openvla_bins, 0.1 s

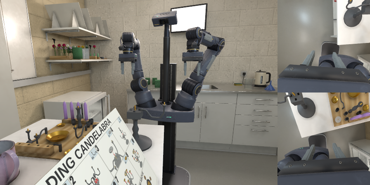R -73 -130 1065, -2 100 9, -95 -5 32, 60. L 305 -109 938, -3 100 8, -95 -5 32, 60. Base. Camera 1330, -1 -98 -20

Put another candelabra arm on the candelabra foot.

128 128 127 128 128 128 139 128 128 127 128 128 128 139 127 113 136
